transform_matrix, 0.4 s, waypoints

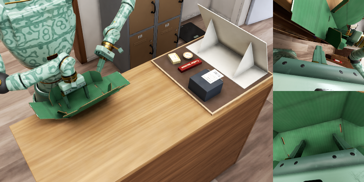R 461 -15 17, 27 2 -96, 5 -100 0, 92. L 333 171 19, 45 -70 -56, 3 -61 79, 0. Base. Camera 1378 -310 1052, -57 39 -72, 57 82 0
right matrix: 0.961 0.052 0.272 0.461 0.050 -0.999 0.016 -0.015 0.272 -0.002 -0.962 0.017; gripper: 0.092
left matrix: 0.892 0.026 0.452 0.333 0.371 -0.613 -0.698 0.171 0.258 0.790 -0.556 0.019; gripper: 0.000
base: 0.000 0.000 0.000

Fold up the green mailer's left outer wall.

right matrix: 0.964 0.051 0.259 0.460 0.045 -0.999 0.029 -0.016 0.261 -0.016 -0.965 0.007; gripper: 0.093
left matrix: 0.853 0.031 0.520 0.355 0.426 -0.616 -0.662 0.165 0.300 0.787 -0.539 -0.012
